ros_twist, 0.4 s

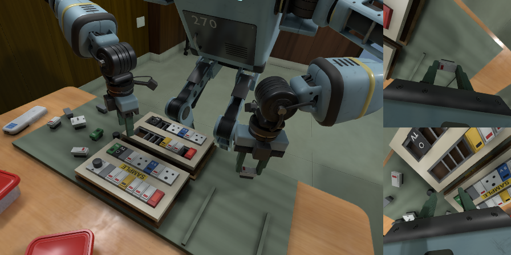R 499 -105 103, 0 0 -100, 46 89 0, 52. L 460 266 109, 0 1 -100, -37 93 1, 42. Base. Camera 869 272 519, -72 -31 -62, -47 88 9

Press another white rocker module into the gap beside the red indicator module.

right_twist: {linear: {x: 0.164, y: -0.141, z: -0.048}, angular: {x: 0.00, y: 0.02, z: 1.46}}
right_gripper: {position: 0.052}
left_twist: {linear: {x: -0.008, y: -0.226, z: 0.002}, angular: {x: -0.01, y: -0.01, z: 1.45}}
left_gripper: {position: 0.031}
cmd_vel: {linear: {x: 0.000, y: 0.000}, angular: {z: 0.000}}
